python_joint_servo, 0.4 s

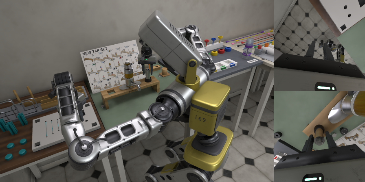R joints 122 48 -109 110 -70 88 116, 404 -199 931, 1 0 -100, 85 53 0, 40. L joints 111 77 -85 107 103 -113 -140, 361 380 980, 0 0 -100, 12 -99 0, 28. Torso joints 284. Base. Camera -253 674 1535, 54 -62 -56, -78 -61 -8
right.servo_j([2.122, 0.845, -1.906, 1.925, -1.213, 1.534, 2.025])
right.gripper.move(0.040)
left.servo_j([1.942, 1.342, -1.478, 1.869, 1.801, -1.978, -2.440])
left.gripper.move(0.028)
torso.move(0.284)
base.move(0.000, 0.000, 0.000)

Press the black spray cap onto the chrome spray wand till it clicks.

right.servo_j([2.189, 0.826, -1.898, 1.878, -1.148, 1.587, 1.983])
left.servo_j([1.944, 1.341, -1.477, 1.867, 1.801, -1.980, -2.440])
